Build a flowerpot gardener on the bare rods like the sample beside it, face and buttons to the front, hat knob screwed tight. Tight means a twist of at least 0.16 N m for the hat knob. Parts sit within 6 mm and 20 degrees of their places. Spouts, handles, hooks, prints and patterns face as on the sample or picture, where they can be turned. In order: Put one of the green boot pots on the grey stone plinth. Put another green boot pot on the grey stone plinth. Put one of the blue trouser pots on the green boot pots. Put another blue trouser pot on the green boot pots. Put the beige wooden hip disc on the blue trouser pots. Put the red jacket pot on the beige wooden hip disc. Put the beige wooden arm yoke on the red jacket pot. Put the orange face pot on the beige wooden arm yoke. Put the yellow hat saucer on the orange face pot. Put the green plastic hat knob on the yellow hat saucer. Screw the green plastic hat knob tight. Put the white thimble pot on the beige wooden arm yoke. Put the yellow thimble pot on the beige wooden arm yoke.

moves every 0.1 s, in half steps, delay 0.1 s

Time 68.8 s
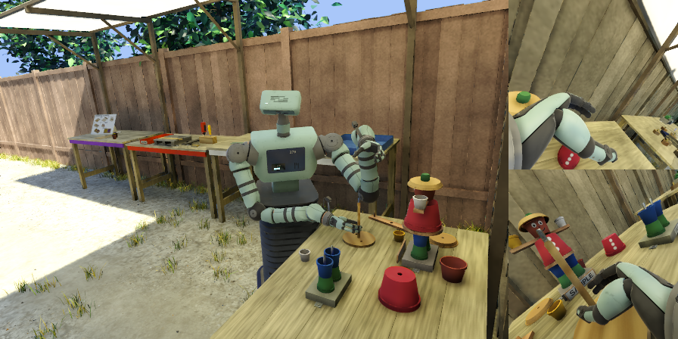C517 R601668573598521493492500400031t513517604i518561605m503561605e494668631 L596583536433526431428500570066t513500604i518422605m503422605e621642601

Rt500504500i500495500m500495500
Rt500503500i500495500m500495500
Rt500503500i500494500m500495500
Rt500503500i500494500m500495500
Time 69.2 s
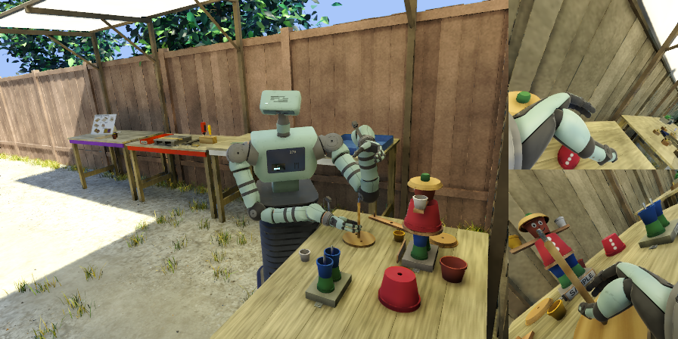C517 R601668573598521493492500400018t513523604i518554606m503554605e494668631 L596583536433526431428500570066t513500604i518422605m503422605e621642601

Rt500503500i500494500m500495500
Rt500503500i500494500m500495500
Rt500504500i500494500m500495500
Rt500504500m500495500
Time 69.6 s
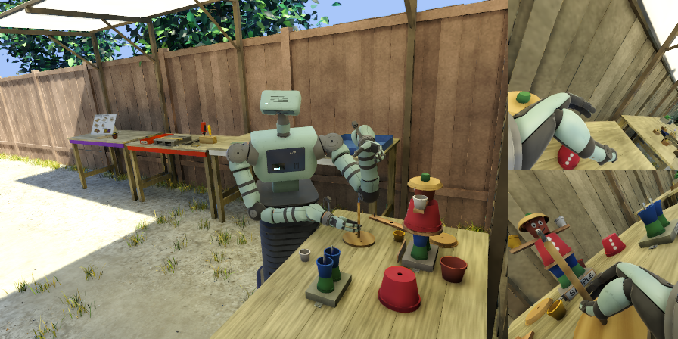C517 R601668573598521493492500400010t513525604i518548606m503549605e494668631 L596583536433526431428500570066t513500604i518422605m503422605e621642601

Rt500499500i500499499m500497500
Rt500505499i500495498m500499499
Rt501510497i499493497m500499498
Rt501513496i499491497m500498498 L498496504
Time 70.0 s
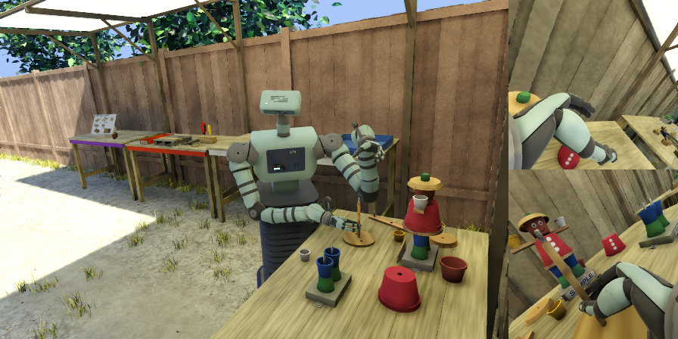C517 R601668573598521493492500400008t513525605i518546606m503546606e494668631 L596583536433526431428500570066t513500604i518422605m503422605e621642601

R498486501 L504492509500504500500
R496474498m500497499e493494478 L515490516500508500500
R490458490500502500500i499491497e485488459 L529486529500514500500
R483446480500506500500m501496499e478480444 L540486540500520500500
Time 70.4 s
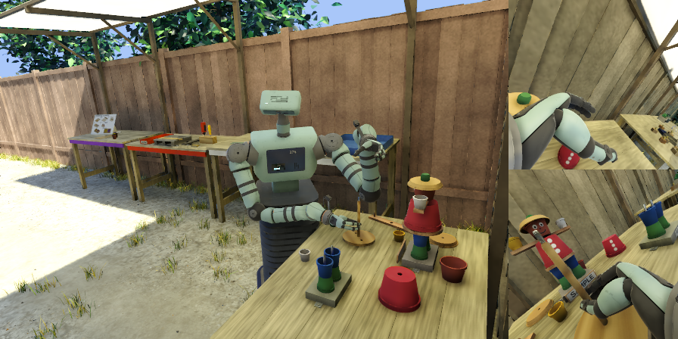C517 R600665572597521492492500400006t512527604i518545606m503547605e492666627 L599582538430526434431500573066t513500604i518422605m503422605e625642603

R473438463499510498500e476472433 L551490552500526500500
R462436446499514498500e479474441 L558496559499530498500
R456432438500516500500 L555500554499528498500
R454432435500516500500 L546506545500522500500e531508535
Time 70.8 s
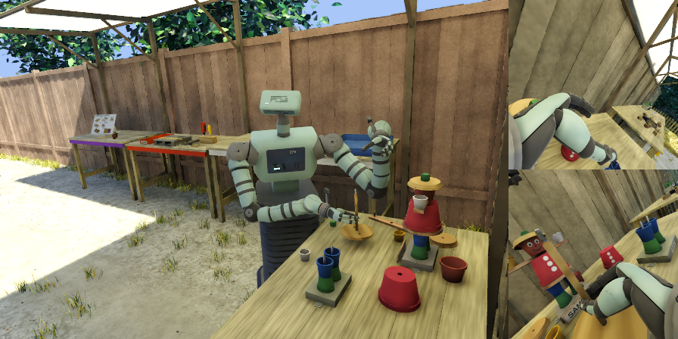C517 R595654564597521486485500401006t512527604i517545606m504546605e488662617 L609581548419526447445500583066t513500604i518422605m503422605e634642609

R453432433498516501500 L532508533500516500500e516508525
R452434431500516500500 L518506521502510499500e509506516
R450438430499518498500 L506500511502506499500e503502508
R449444428499518498500 L499498506e498502501
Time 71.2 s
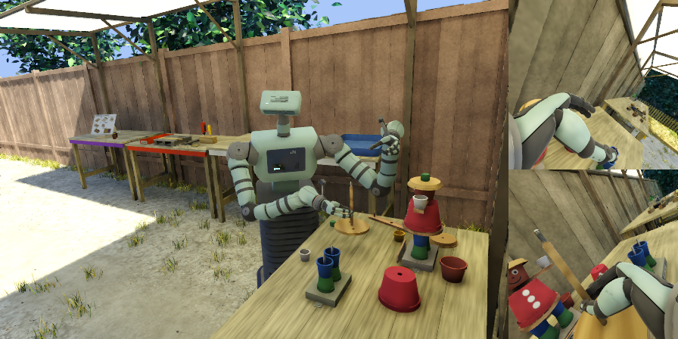C517 R585640548594521474474500404006t512527604i517545606m504546605e487657609 L616583556413526457456500590066t513500604i518422605m503422605e639643615

R448448426500520500500 Le497502500
R448454424500520500500
R446460420499520498500 L498496501
R445470419499520498500e495470469
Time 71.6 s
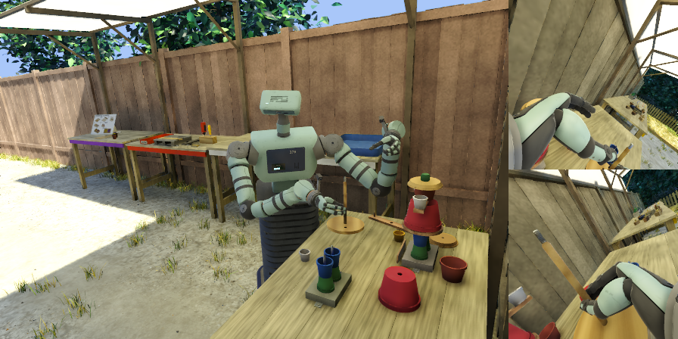C517 R574629531590521462461500408006t512527604i517545606m504546605e486651602 L617583556413526458457500590066t513500604i518422605m503422605e640643616

R445478419498520501500e493468468
R442486418498522501500e497468472
R443490420500522500500e501470474
R446492423500520500500e504468475
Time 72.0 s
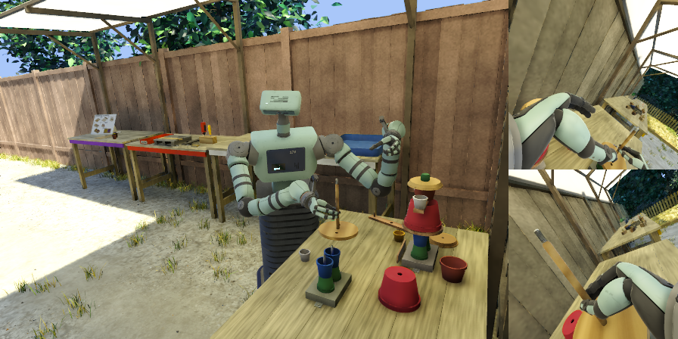C517 R562624511583521448447500415006t512527604i517545606m504546605e485645596 L617583556413526458457500590066t513500604i518422605m503422605e640643616

R454500435500516500500e505472479
R465504449500514500500e506478485
R479512471e505490494
R490518490e503498500
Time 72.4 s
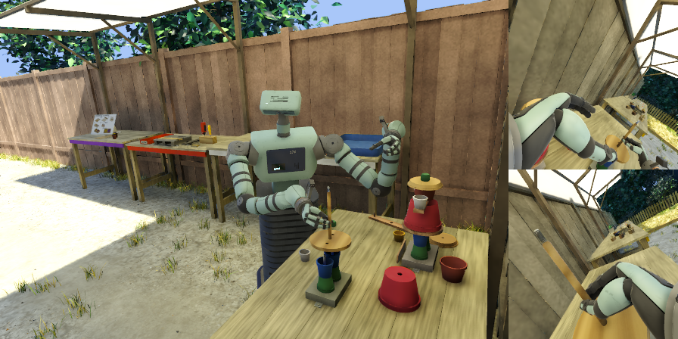C517 R552625495576521438437500423006t512527604i517545606m504546605e485639591 L617583556413526458457500590066t513500604i518422605m503422605e640643616

R496510501497502500500e501500502
Rt503511497
R498496504500500500500
hold
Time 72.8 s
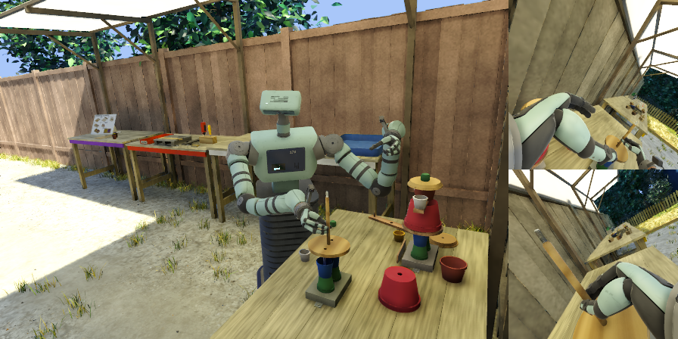C517 R552628494575520437436500423006t512526604i517545606m504546605e485640592 L617583556413526458457500590066t513500604i518422605m503422605e640643616

hold
hold
hold
hold
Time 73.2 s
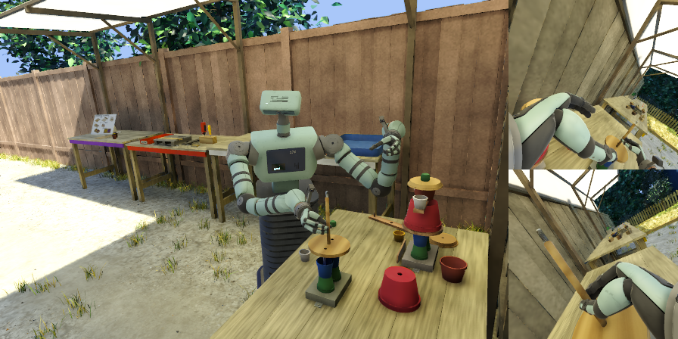C517 R552628494575521437436500423006t513526604i517545606m504546605e485639591 L617583556413526458457500590066t513500604i518422605m503422605e640643616

hold
hold
R498498504500504500500
R497500502500506500500
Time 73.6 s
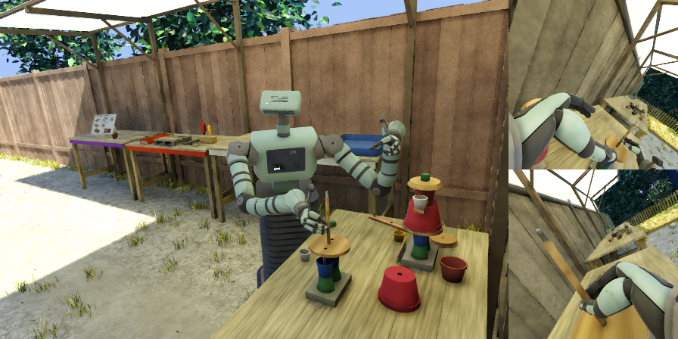C517 R552628494575521437436500423006t513526604i517545606m504546605e485639591 L617583556413526458457500590066t513500604i518422605m503422605e640643616

R497500502501506502500
R496500501501506502500
R496504501
R497510502
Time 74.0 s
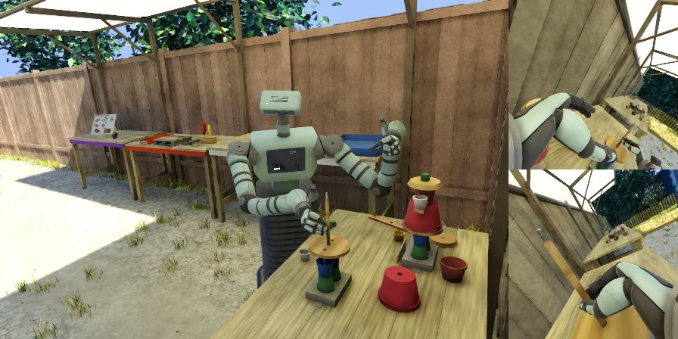C517 R551629494572522434432500426006t513526604i517545606m504546605e487640592 L617583556413526458457500590066t513500604i518422605m503422605e640643616

R498516504
R498520504
R500520503
R498518501
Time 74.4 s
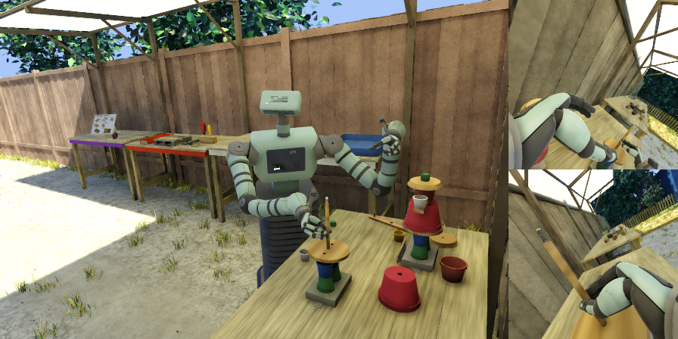C517 R551633494572522434432500426006t513526604i517545606m504546605e487642594 L617583556413526458457500590066t513500604i518422605m503422605e640643616

R497510502
hold
hold
hold
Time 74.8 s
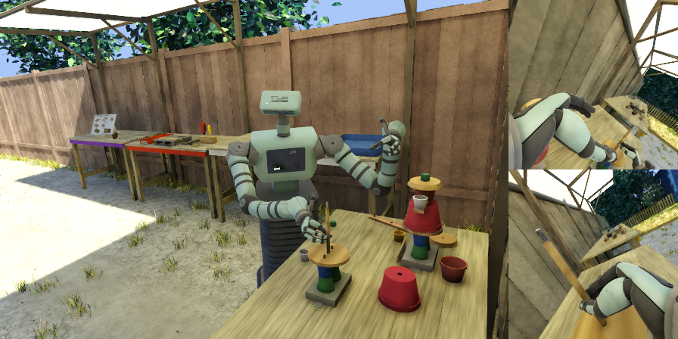C517 R551636494572522434432500426006t513526604i517545606m504546605e487642594 L617583556413526458457500590066t513500604i518422605m503422605e640643616

Rt501506499i500496499m500498499
Rt500499500i500499500m500499500
Ri500501500m500501500
Rt500499500i500502500m500502500
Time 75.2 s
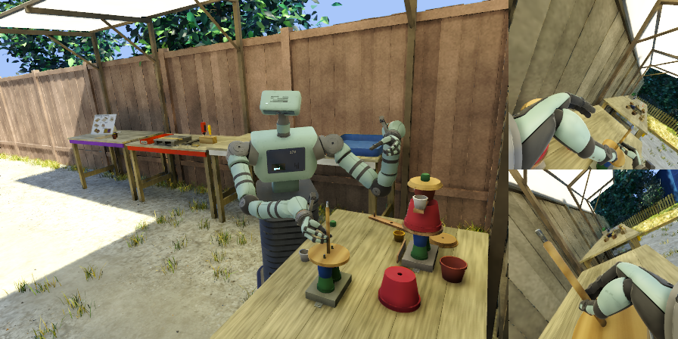C517 R551636494572522434432500426008t513525605i517546606m504546606e487642594 L617583556413526458457500590066t513500604i518422605m503422605e640643616

Rt500499500i500503500m500503500
Rt500498500i500506501m500504500
Rt500492499i500515499m500510500
Rt500489500i500520497m500513500
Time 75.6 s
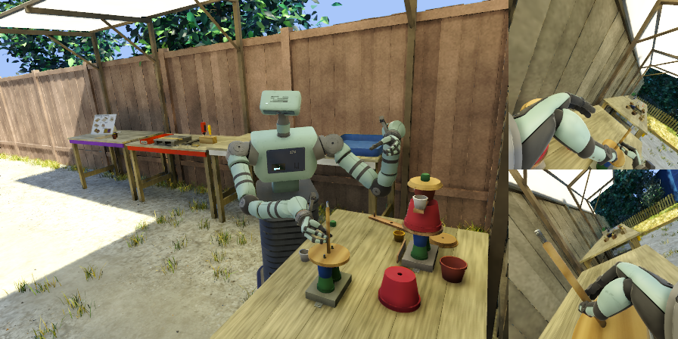C517 R551636494572522434432500426017t513521605i517550607m504552605e487642594 L617583556413526458457500590066t513500604i518422605m503422605e640643616

Rt500493500i500514498
Rt500499500i501506499
Rt500502500
Ri500498500
Ri500499500
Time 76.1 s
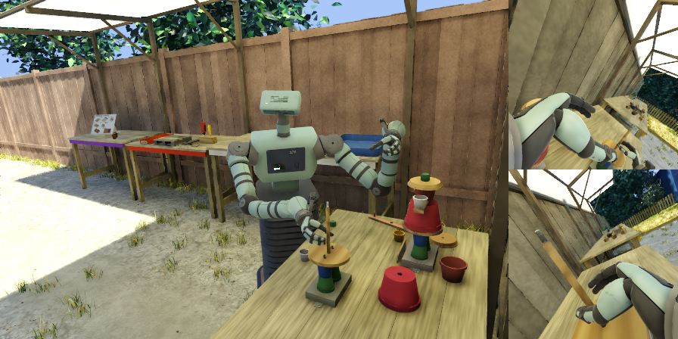C517 R551636494572522434432500426033t513516605i518562605m504562606e487642594 L617583556413526458457500590066t513500604i518422605m503422605e640643616

Rt500501500
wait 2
R492494509t500495500i500506500m500506500 L487494500500502500500
R481492519t500489500i500511500m500511500 L472492496500506500500
R467488527498502501500t500484500i500516500m500515500 L454490492500510500500
R453484535500502500500t500482500i500517500m500517500e462524516 L438486486499514498500e473494467
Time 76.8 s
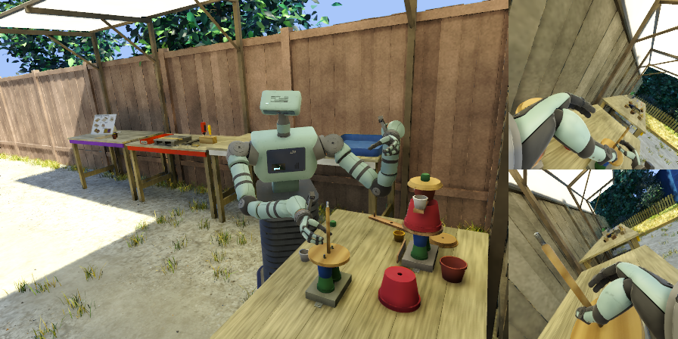C517 R549635496572522434432500426042t513513605i518567605m504567606e486644595 L614583555412526460459499591066t513500604i518422605m503422605e639642615

R437482539501506502500t500482498i500517499m500518499e453526520 L420484479497520500500e462490456
R424482539501510502500t500488498m500512499e453528525 L405482476498524501500e456488451
R413484537504514502500e456528528 L399480475500526500500e449484448
R407484536505516504500e459526528 L397480475500526500500e444480447
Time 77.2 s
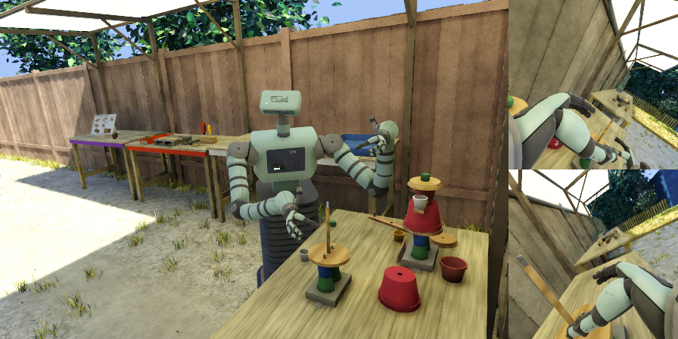C517 R536632503568523431429499430080t513492604i518588604m504588605e476650600 L597580551407526473472500596066t513500604i518422605m503422605e633640607

R405482536504516505500e461522529 L397480475500524500500e439480451
R405482536505518504500e461520529 L397480475500524500500e433480453
R403482537504518502500e463516527 L395478473500526500500e428478456
R405484536504518502500e466516528 L395480473498526501500e426476460
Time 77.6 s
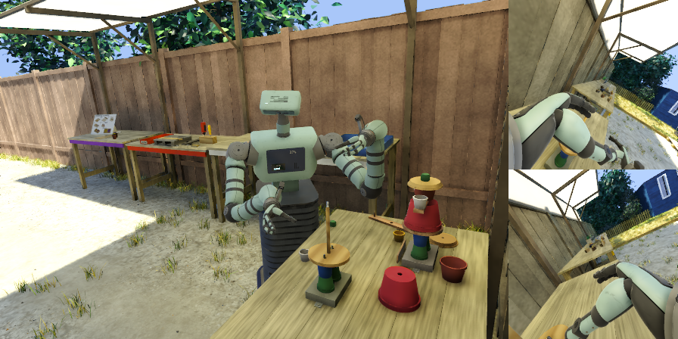C517 R516629510559528424421500439080t513490603i518589604m504589605e467656606 L575576545404526492491500600066t513500604i518422605m503422605e620635596

R405484536505518504500e469514525 L395480473498526501500e424474464
R403484534505518504500e468510524 L395480473500526500500e422470468
R403484534505518504500e469508523 L395480473500524500500e423466473
R405482536505518504500e471506521 L394480474500524500500e423462477
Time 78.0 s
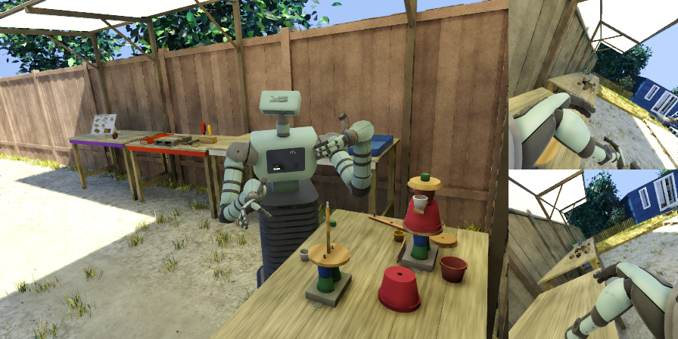C517 R494627517548532418414500449080t513490603i518589604m504589605e459659612 L552573539404527512512500599066t513500604i518422605m503422605e604629587

R406482535507516502500e473504520 L394482474500524500500e429456481
R406484535507516502500e473502520 L395480473498524501500e450448482
R411484534504518502500e473502517 L398480473500524503500e467438482
R417484532504518502500e475500513 L404482474501524502500e466430485
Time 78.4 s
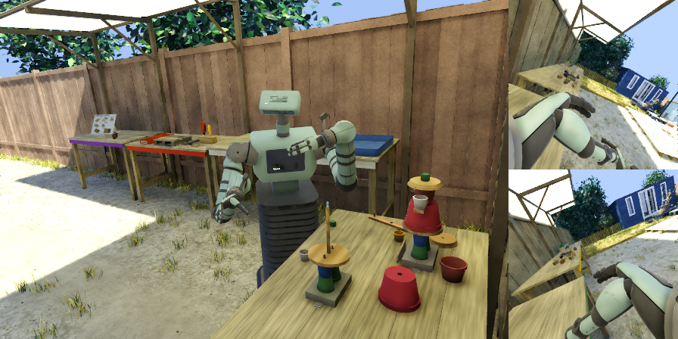C517 R470624525536537415408500461080t513490603i518589604m504589605e451661619 L526569532409527532534500594066t513500604i518422605m503422605e589615581

R427486526506514501500e478498511 L419484478500520500500e469430488
R442488523504510502500e483496507 L434486482498514501500e472436493
R460490517501508502500e489498506 L455488486500508503500e476452498
R476492511501506502500e494498502 L472492493501506502500
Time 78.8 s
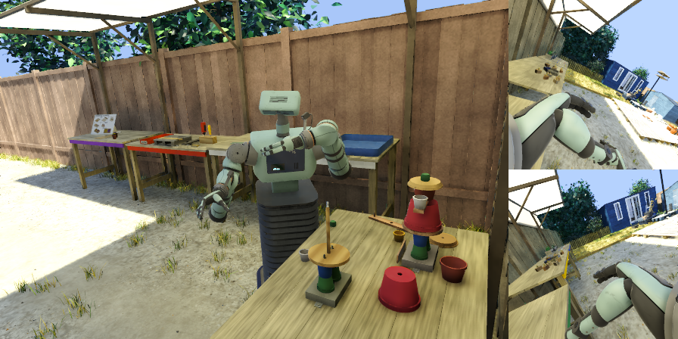C517 R455622530527541413405500470080t513490603i518589604m504589605e447660621 L508566528415527545547500588066t513500604i518422605m503422605e583601579

R490494507e497496500 L490494497
R500496503500502500500e499498498
hold
L502498503
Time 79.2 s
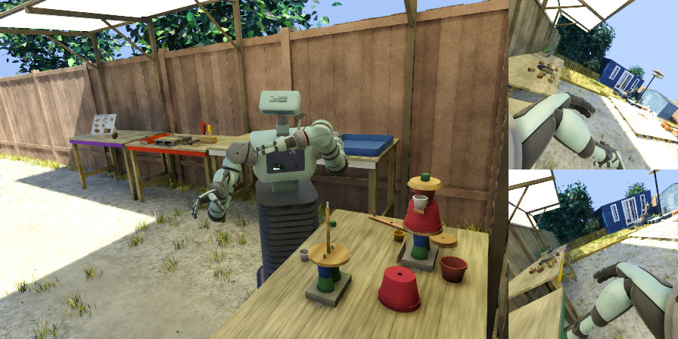C517 R453621531525541412404500472080t513490603i518589604m504589605e447660622 L506565527416526547549499587066t513500604i518422605m503422605e581599580

R502496503
hold
L504496505
L506496505
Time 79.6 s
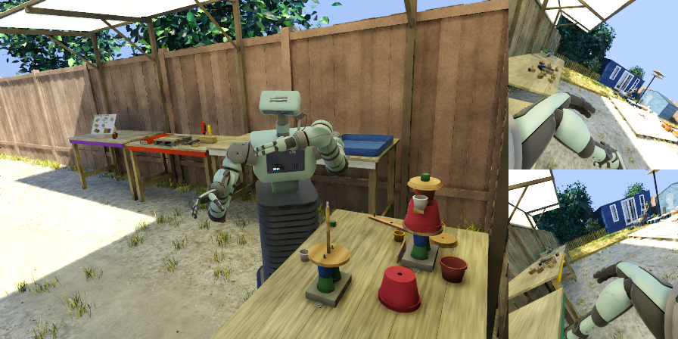C517 R453621531525541412404500472080t513490603i518589604m504589605e447660622 L506565527416526547549499587066t513500604i518422605m503422605e581599580

hold
hold
hold
B498498504
B492490517
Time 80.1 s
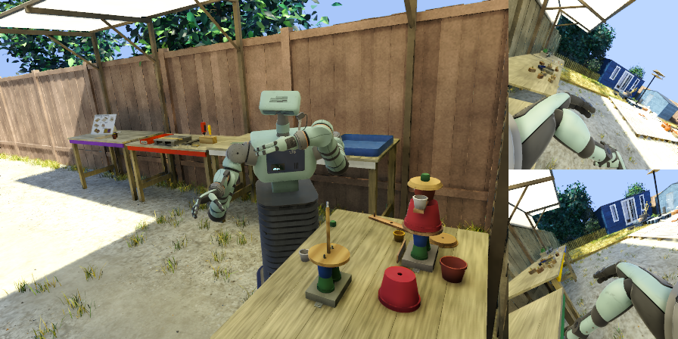C517 R453621531525541412404500472080t513490603i518589604m504589605e447660622 L506566527416526547549499587066t513500604i518422605m503422605e582600580

L502496506 B483480534
L496494511497500500500 B476471549
B473466557
B473466556
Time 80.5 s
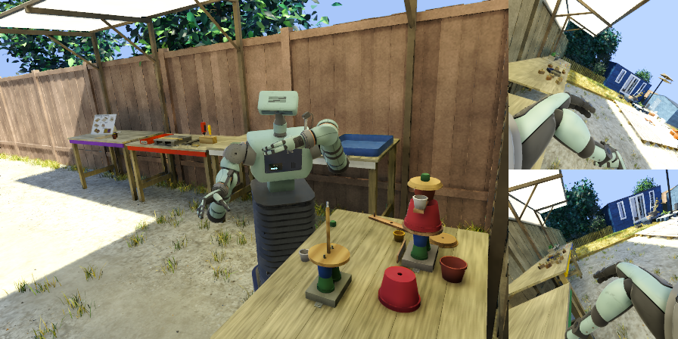C517 R460621530533541415407499463080t513490603i518589604m504589605e445660620 L514566531412526539540500592066t513500604i518422605m503422605e583600591

B477472547
R504500495 B485481533
B494492516
B500499513
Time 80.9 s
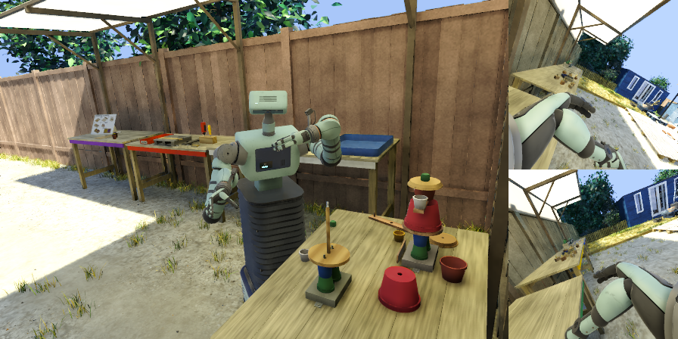C517 R468621531546541421413500450080t513490603i518589604m504589605e442660616 L521565540407527525526500596066t513500604i518422605m503422605e582600608

B502501526
B502501543
B503502554
B503502557
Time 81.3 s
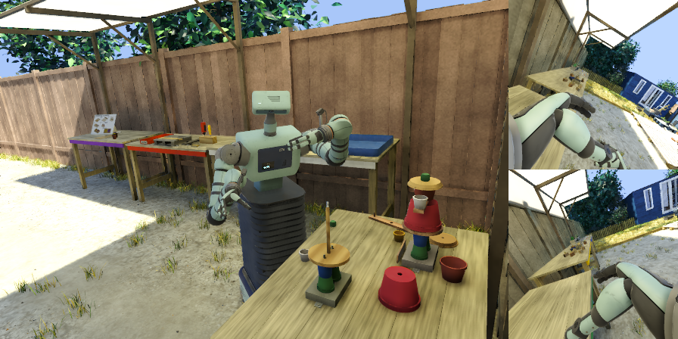C517 R482622527551541425417500444080t513490603i518589604m504589605e448660611 L534566539405526518519500598066t513500604i518422605m503422605e589600613

B502501552
B502500539
B501500521
B501501512
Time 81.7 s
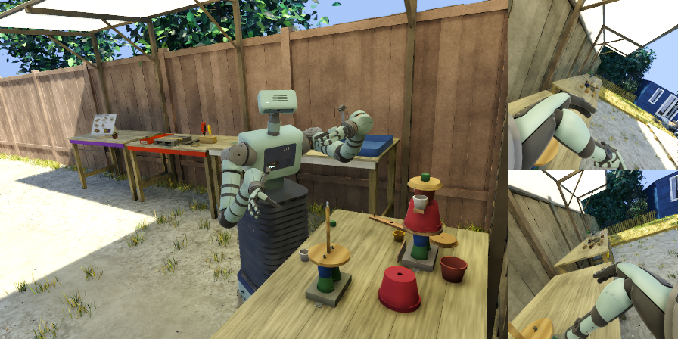C517 R510621524562541434427500431080t513490603i518589604m504589605e463660601 L559566544403526503503500600066t513500604i518422605m503422605e602600626

B504501520
B507502537
B509503551
B510504557
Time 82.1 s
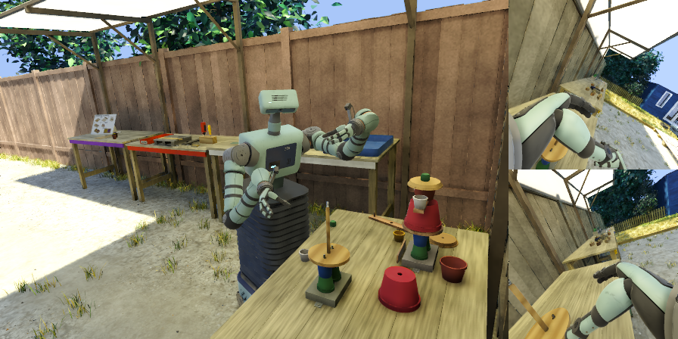C517 R520621522567541438432500427080t513490603i518589604m504589605e470660597 L568565546404527497497500600066t513500604i518422605m503422605e607600630

B510504555
B509503546
B506502529
B503501514
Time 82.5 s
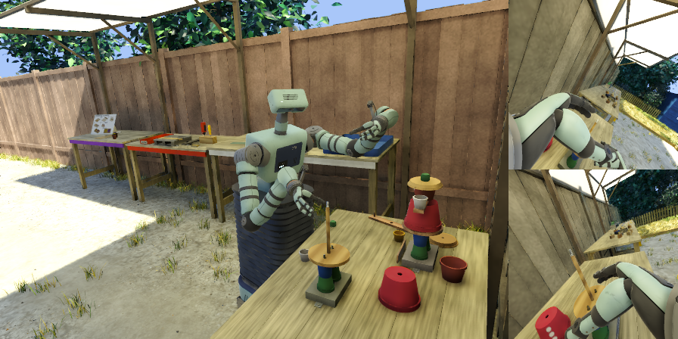C517 R555621523576541450446500416080t513490603i518589604m504589605e491660587 L598566555406526480479500598066t513500604i518422605m503422605e620600645

B504500515
B509501530
B514502546
B517502555
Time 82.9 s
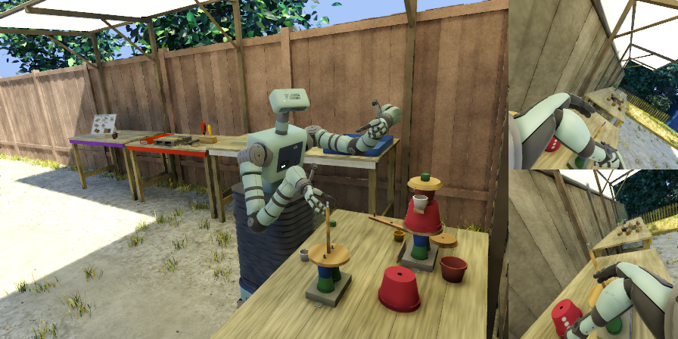C517 R567621524580541456452500412080t513490603i518589604m504589605e503660583 L608565559407527473472500596066t513500604i518422605m503422605e626600651

B518502556
B516502549
B511501535
B504500517
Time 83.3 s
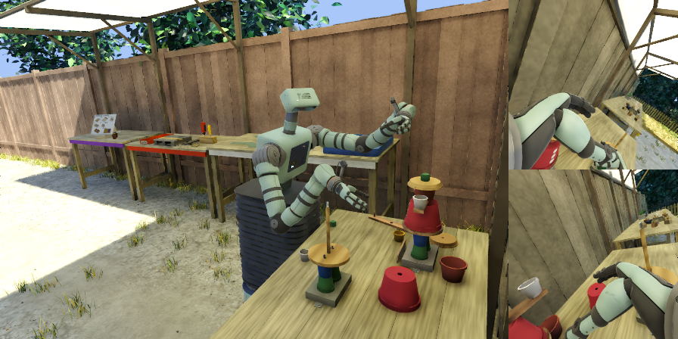C517 R600622529586541469466500406080t513490603i518589604m504589605e524660577 L635566570412526459458500591066t513500604i518422605m503422605e636600663

hold
hold
hold
hold
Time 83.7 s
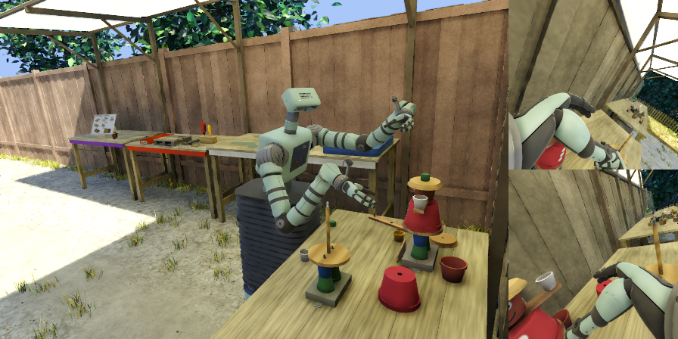C517 R601621531586541470468500405080t513490603i518589604m504589605e524660577 L635565572413526458456500590066t513500604i518422605m503422605e636600664

hold
hold
hold
hold
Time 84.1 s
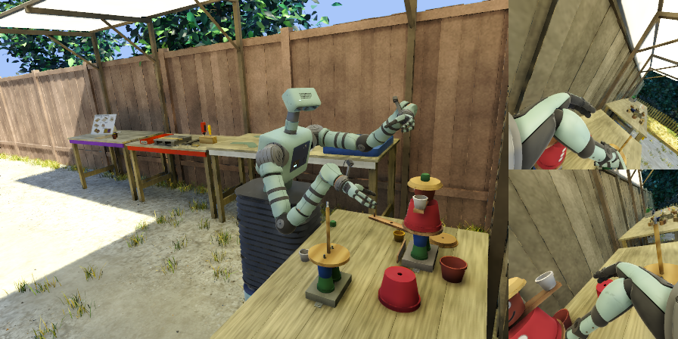C517 R602621530586541470468500405080t513490603i518589604m504589605e524660577 L636566572413526458456500590066t513500604i518422605m503422605e636600664

hold
R501502494501502502500
R500508483501504504500
R499516471502508506500
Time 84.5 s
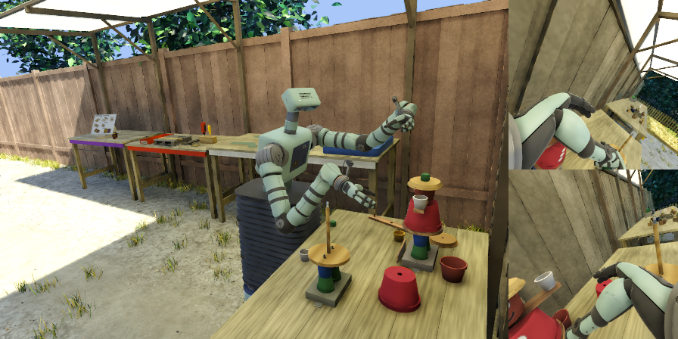C517 R602622530586541470467500406080t513490603i518589604m504589605e524660577 L636566572413526458456500590066t513500604i518422605m503422605e636600664

R496522458503512508500
R497532442504516512500
R497540432505520514500e507484480
R497544425508522514500e512480476
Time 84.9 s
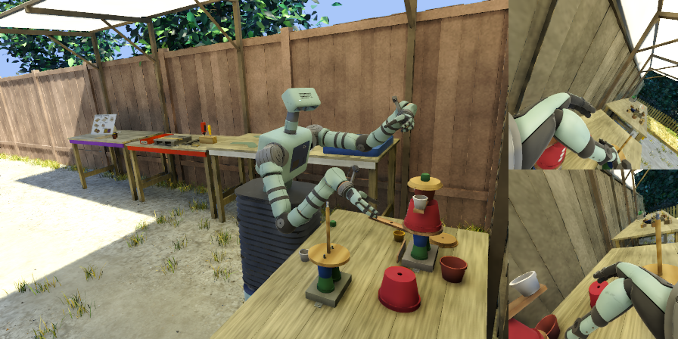C517 R601628520580548464459500409080t513490603i518589604m504589605e525659575 L636565572413526458456500590066t513500604i518422605m503422605e636600664

R498546420508522514500e519476476
R498548420509522516500e524472475
R498546420509522516500
R497544422510522513500
